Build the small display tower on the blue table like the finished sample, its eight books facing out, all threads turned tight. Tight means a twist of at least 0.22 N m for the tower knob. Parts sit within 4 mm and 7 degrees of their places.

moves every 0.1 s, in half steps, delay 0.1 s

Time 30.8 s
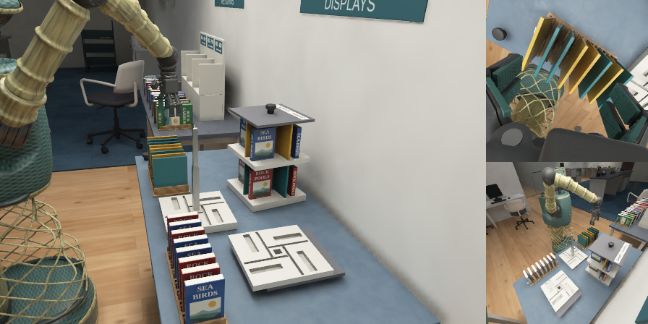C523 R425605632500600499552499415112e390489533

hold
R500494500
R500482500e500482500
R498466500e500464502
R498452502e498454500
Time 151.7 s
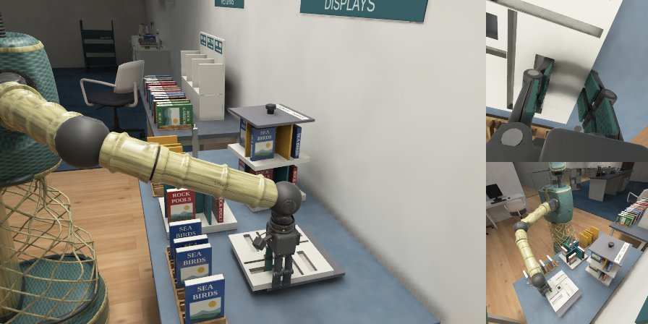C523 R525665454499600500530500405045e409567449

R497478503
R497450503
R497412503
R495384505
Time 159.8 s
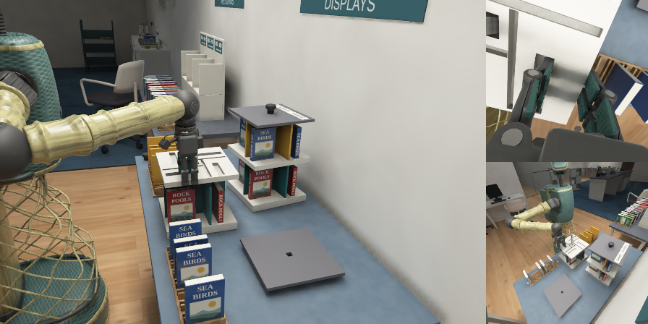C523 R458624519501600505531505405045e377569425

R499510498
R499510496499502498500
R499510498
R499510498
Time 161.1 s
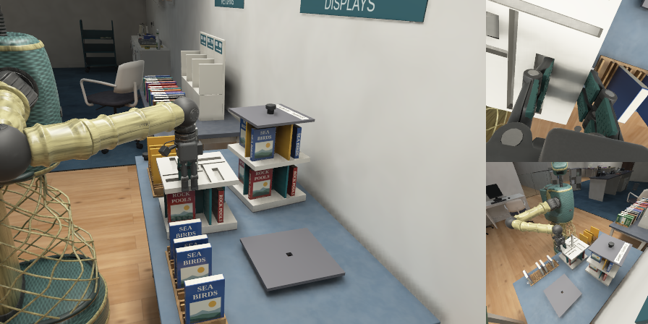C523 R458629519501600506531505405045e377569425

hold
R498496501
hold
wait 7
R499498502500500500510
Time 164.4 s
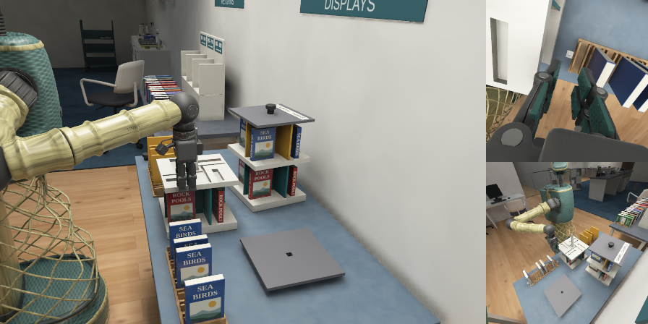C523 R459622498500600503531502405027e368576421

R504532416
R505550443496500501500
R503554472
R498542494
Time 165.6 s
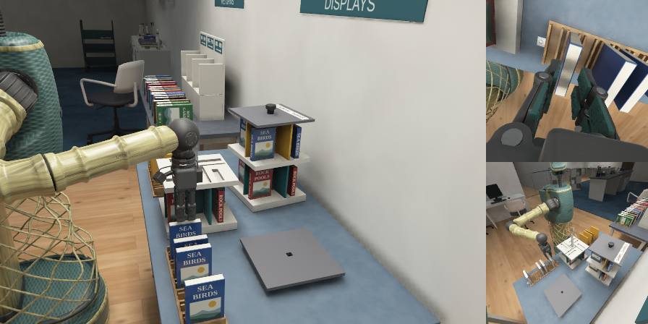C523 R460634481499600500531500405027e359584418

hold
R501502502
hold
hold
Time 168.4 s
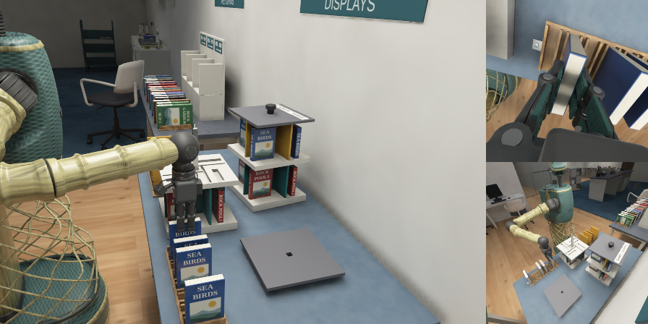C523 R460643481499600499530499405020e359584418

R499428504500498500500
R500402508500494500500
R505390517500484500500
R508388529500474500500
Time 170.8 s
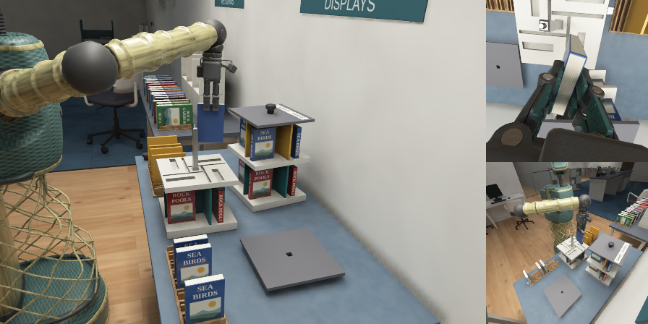C523 R472579562498600492484507599020e413533462

R487578522501476502500
R496558507
R498530501
hold
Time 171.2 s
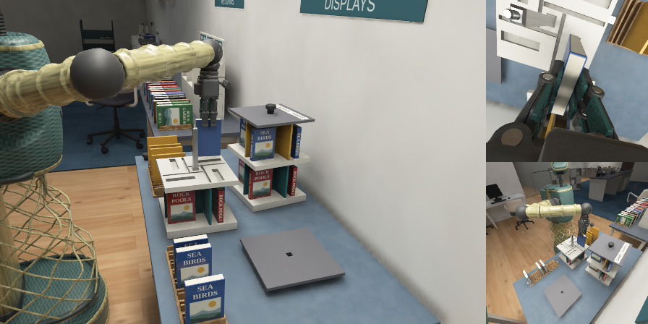C523 R470594566498600492469507595020e416536464

hold
hold
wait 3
R498500501
R499500498
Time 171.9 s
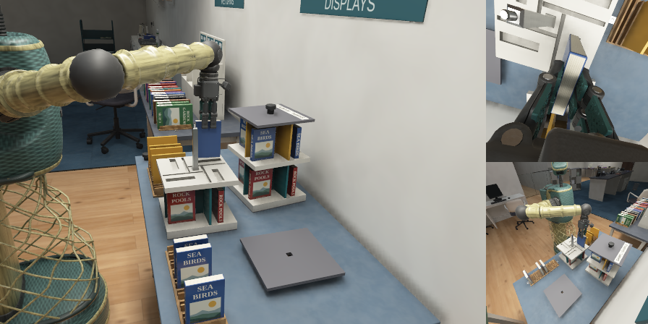C523 R470594566498600492470507595020e416536463

R501500498
hold
hold
hold
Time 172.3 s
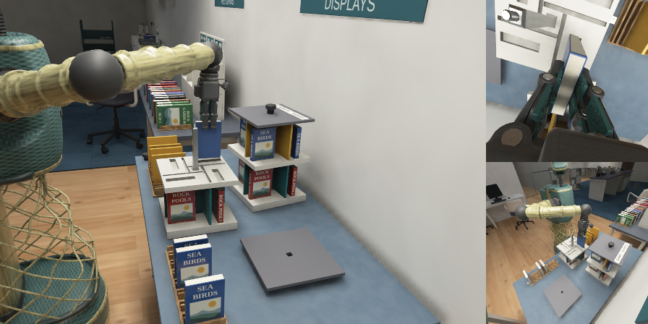C523 R470595566498600492470507595020e416537463

R499500502
R499506504
R500508506499498498500
R500508506
R499508504
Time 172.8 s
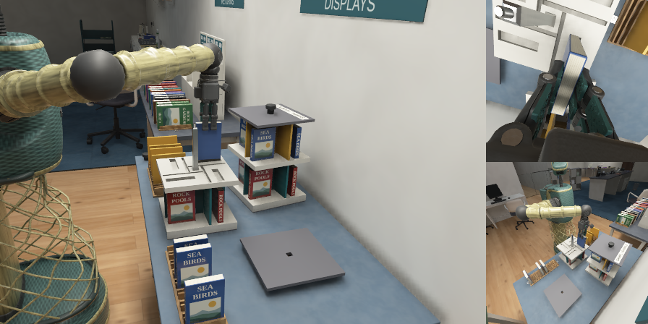C523 R470596566499600492469508595020e416537463

R499508504
R502508506
R503506510
R503502512
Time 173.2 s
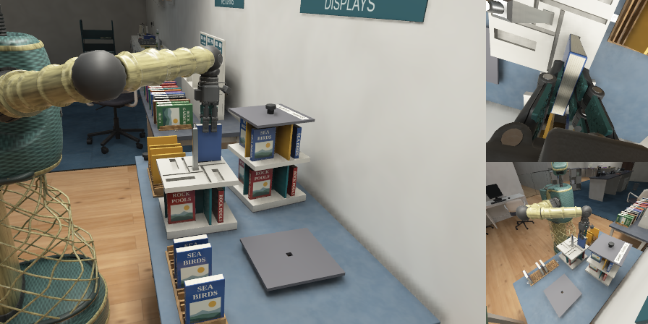C523 R471598567499600492469508595020e417537464

R502500506502500499500
R499500496504500499500
R497502490508500498500e490522478
R497502490510500497500e487522475
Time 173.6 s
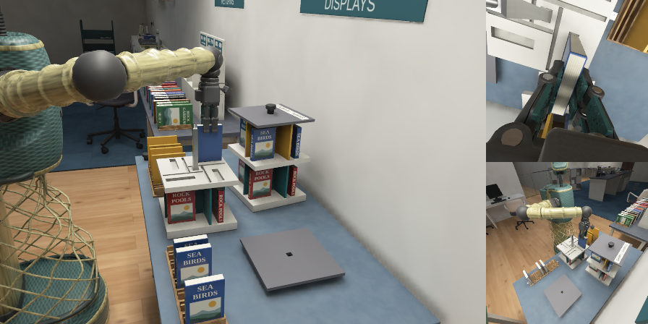C523 R471599568500600494469506595020e417537464

R497502490508500500500
R498502492506500500500
R497506497
R498508499
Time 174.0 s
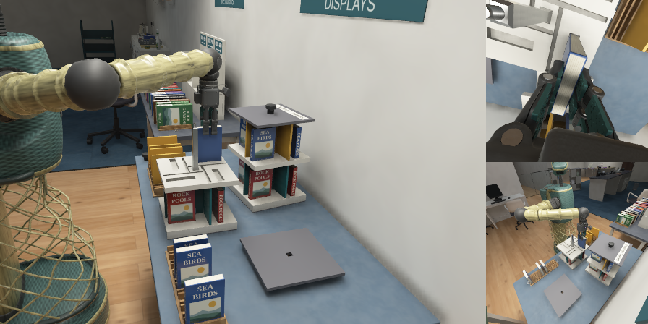C523 R471600566500600499469501595020e414541459

R498508501
R498504501
R498500501500500500510
hold
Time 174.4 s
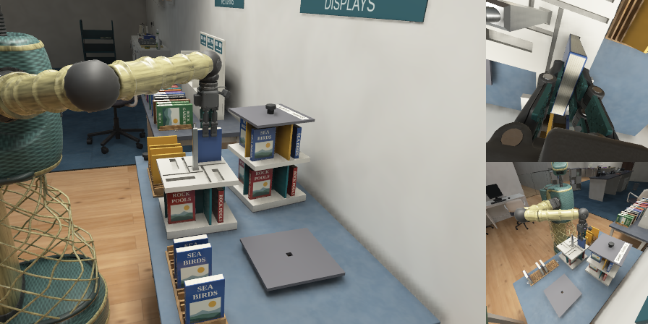C523 R470601566500600499469501595020e414542459

hold
hold
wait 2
R498478501
R500452500
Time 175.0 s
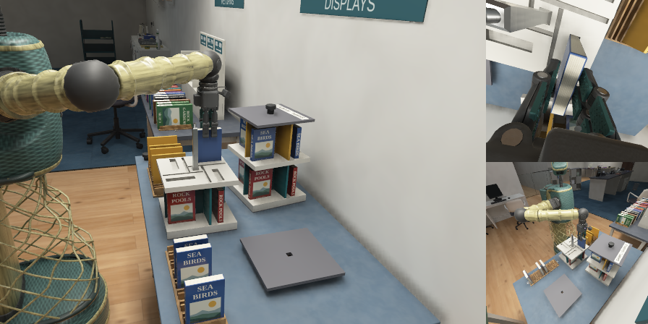C523 R470601565500600499469501595030e414542459

R504434493499508498500
R511434478500522500497
R527466453500546500500e485502481
R539506429500568500500e479522468
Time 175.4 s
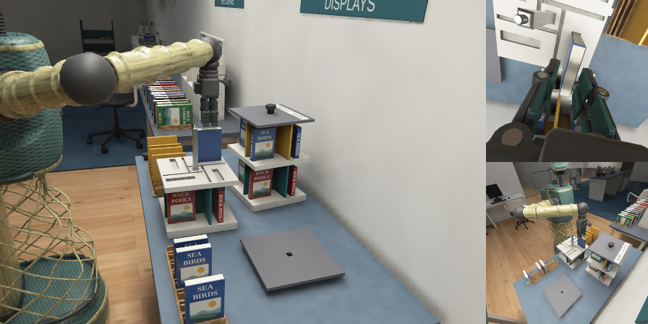C523 R471589563500600500476500597029e412538458

R540532412500582500500e472530460
R532540404500588500500e467534455
R516542400500590500500
R503544398500592500500
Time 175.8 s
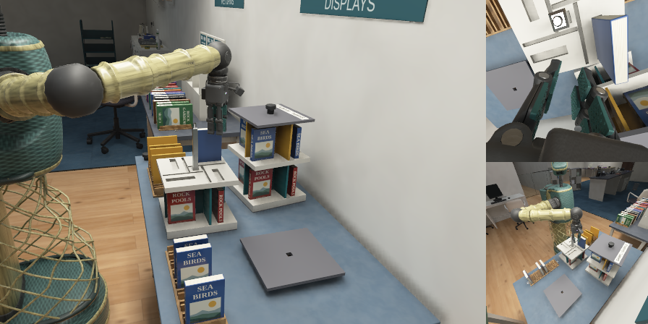C523 R480594545500600500534500594027e406544450

R492544396500592500500
R482546395500590500500
R479544394498590501500
R477544394498590501500
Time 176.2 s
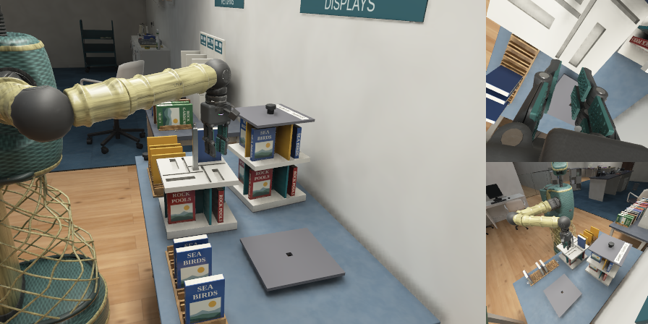C523 R479604522500600500586500550027e393554436

R478544396498590501500
R477544394498592501500
R477544394498592501500
R477544394500590500500
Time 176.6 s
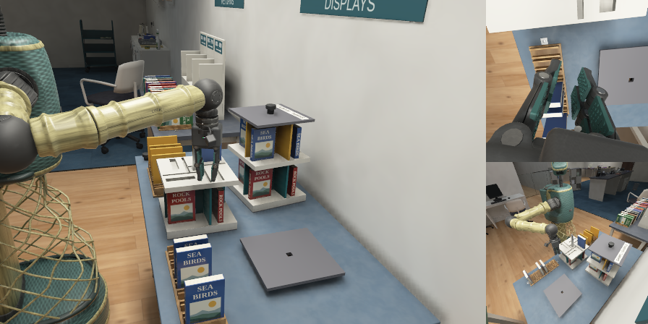C523 R474614499500600499599500484027e378567426

R479542394500590500500
R478542396499590502500e437544476
R479542402499586502500
R481542414498576501500
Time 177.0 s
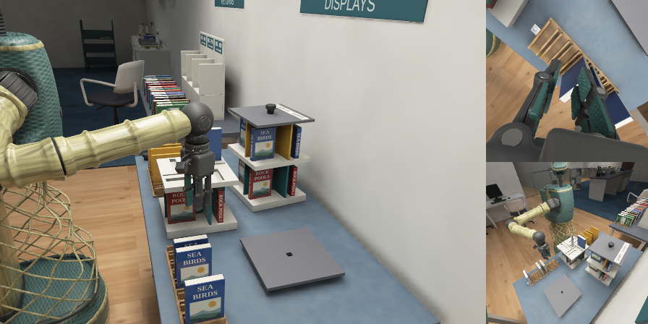C523 R469624475499600500566501424027e363579419

R485540446498550501500
R492538479498522501500
R496520501498506499500
R496502509
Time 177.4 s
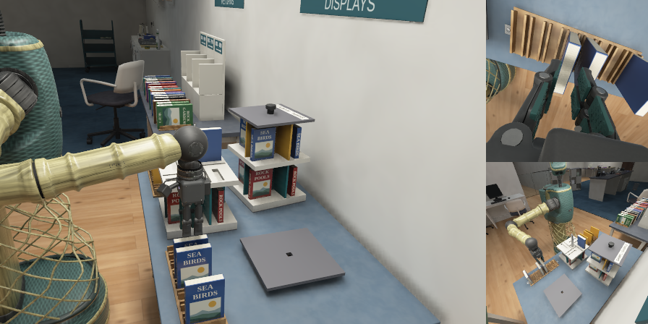C523 R467634460498600500531501405027e356585417

hold
R497494511498500501500
hold
hold
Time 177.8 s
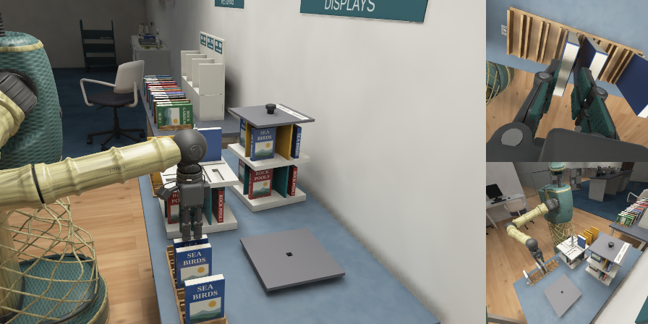C523 R467635460499600500531500405027e355585417

hold
R497498505
R499510504
R499530502
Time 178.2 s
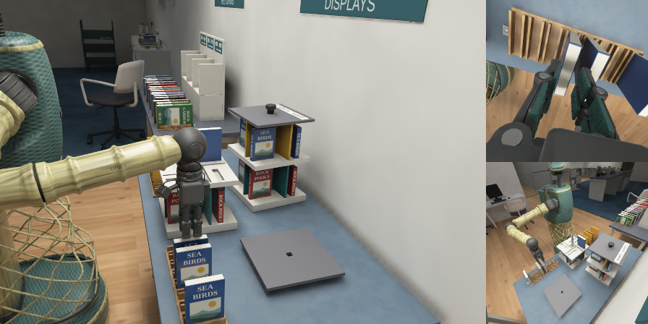C523 R466634461499600499531500405027e356585417

R498544501
R500548500
R502536499
R499520498
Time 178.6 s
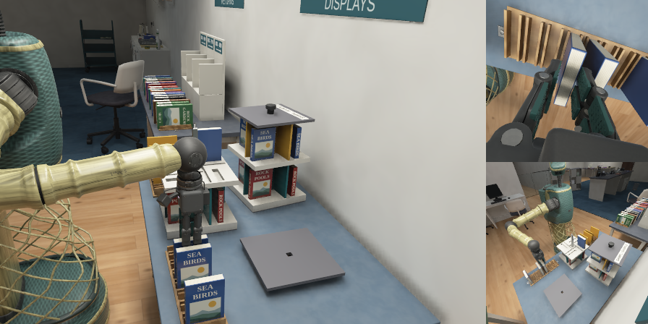C523 R466641462499600499531499405027e355585417

R500506500
hold
R500500500499500498473
hold
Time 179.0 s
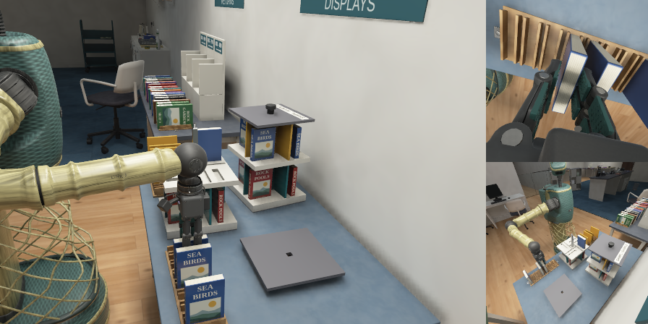C523 R466644462499600499531500405027e355585417

hold
hold
hold
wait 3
R499502502
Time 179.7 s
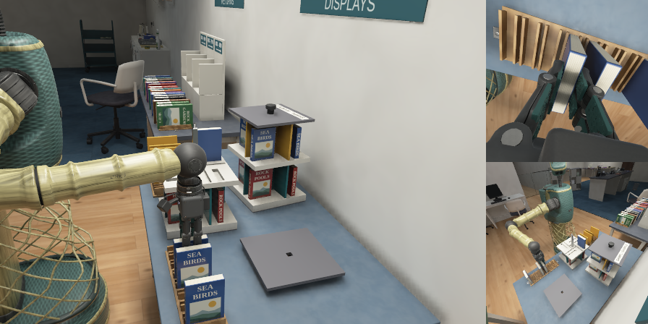C523 R466644461499600499531499405020e355585417

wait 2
R499482502
R499458502
R499430504500502500500
R496412509501504502500
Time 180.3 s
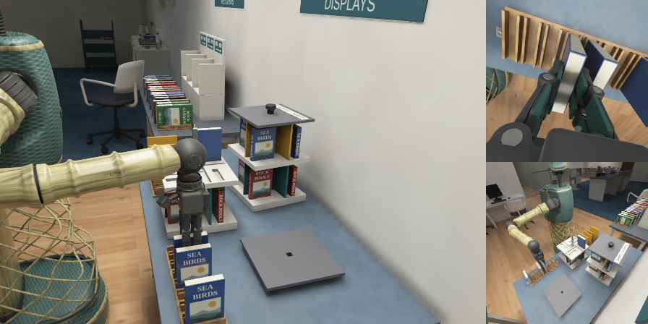C523 R466640461500600499531499405020e355585417

R494396522501508502500
R489386536500514500500
R484388556500522500500
R479396574502530499500
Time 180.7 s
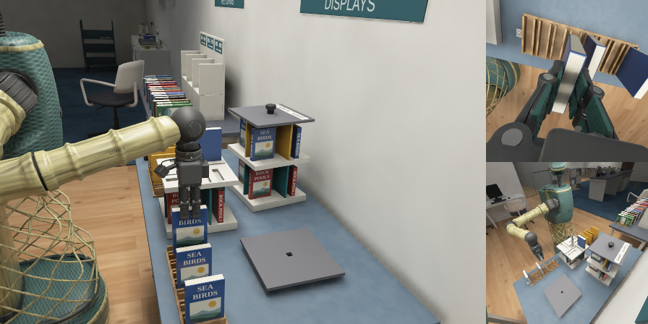C523 R465619464499600500524500403020e358583417

R475410590502540499500
R472424603502546499500
R469440612502550499500
R466456619504552499500
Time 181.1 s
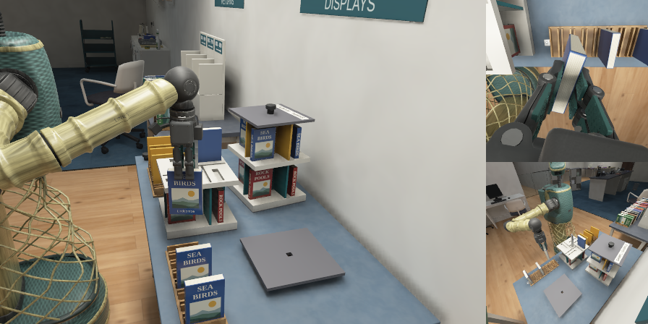C523 R461599482501600501496501400020e365577419

R467466621504554499500
R468472619504556499500
R470476618504556499500
R468478617504556499500
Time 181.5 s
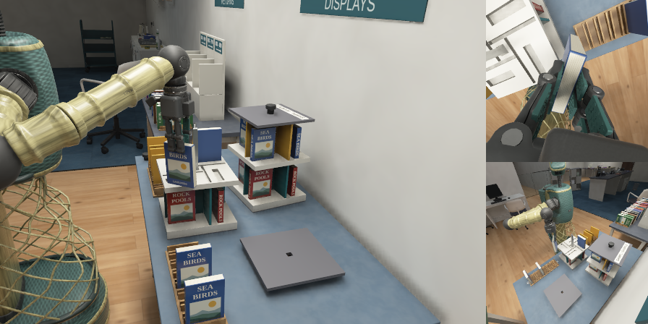C523 R453591507503600501457502410020e374568423

R469480614506556498500
R471480612504558499500
R472482609504558499500
R473488605503556497500
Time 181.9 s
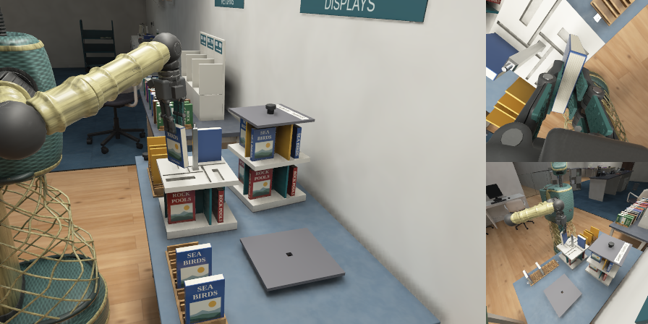C523 R446586533506600500424505436020e386556431

R478512585503546497500e550456544
R482536569502536499500
R487550545502520499500
R493550519502508499500
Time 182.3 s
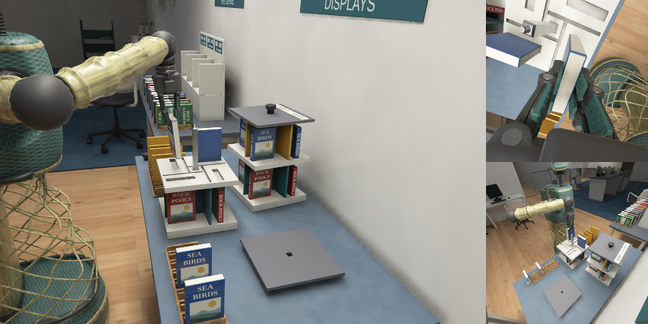C523 R441588552508600499406507466020e396546440

R497532503
hold
hold
hold
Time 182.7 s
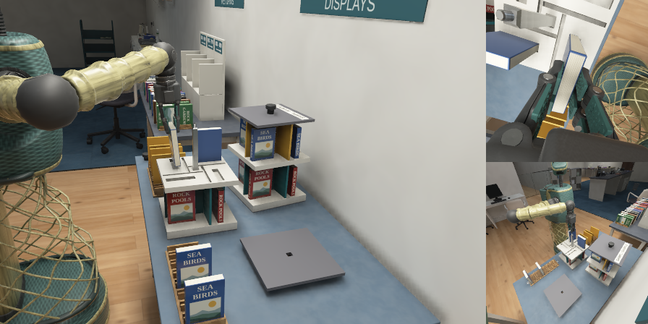C523 R440595555508600499405507469020e397547441

hold
hold
hold
hold
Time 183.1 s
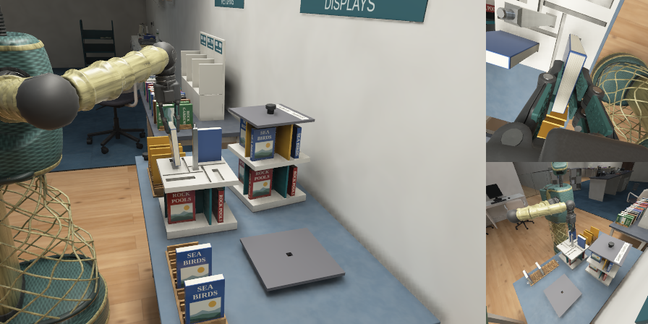C523 R440595555508600499405507469020e398547441

hold
hold
R498502501
R497506503
R495508504498500501500
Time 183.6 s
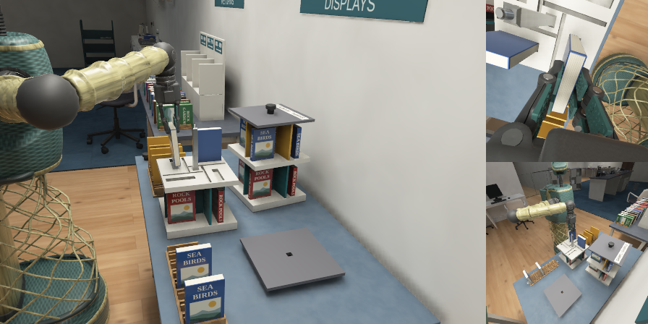C523 R440595555508600499405507469020e398547441

R495508505
R495508505
R493504504
R489502505
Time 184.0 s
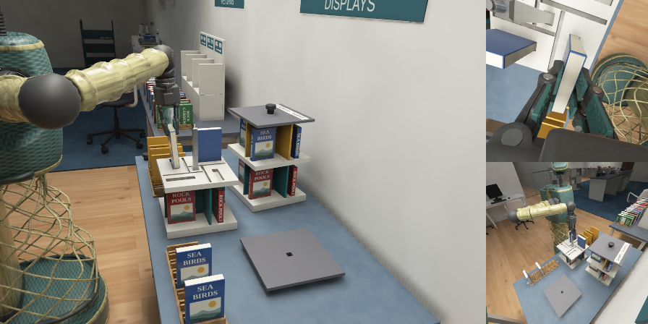C523 R439597556508600498405507469020e398546442

R491502505499500502500
R501502502500500506500
R506502500500500508500
R508502500502500508500
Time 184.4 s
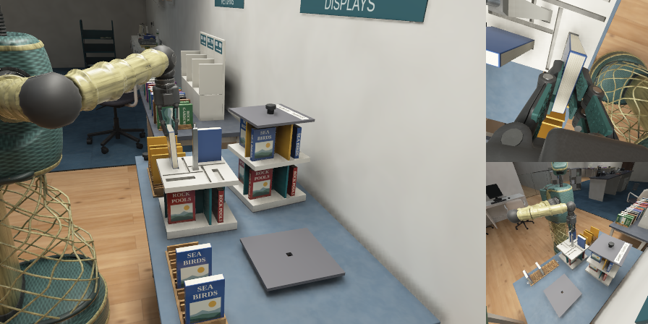C523 R438598556505600498405504469020e399546442

R508502500502500508500
R508502500502500508500
R506506500
R502508501
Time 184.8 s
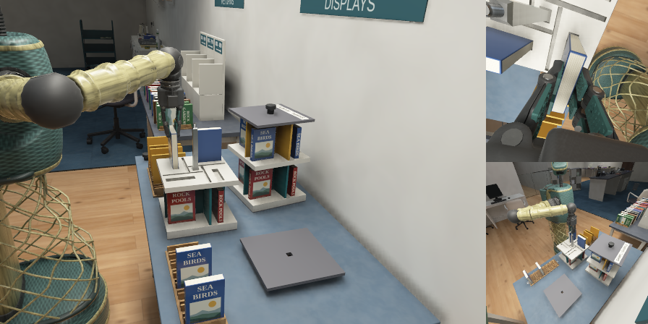C523 R440599556499600500405499469020e399546443

R500508500
R500504500
R500502500498500501510
hold
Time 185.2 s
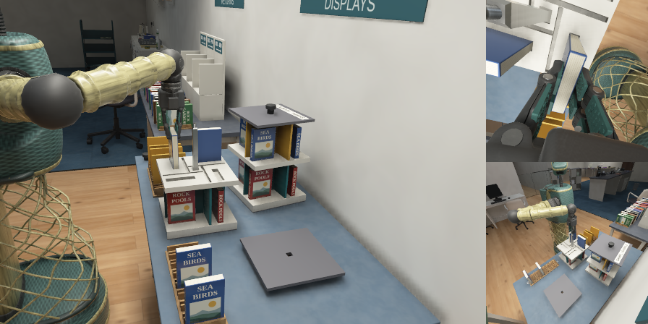C523 R440600556499600500405499469020e399547443

R500502500
hold
hold
hold
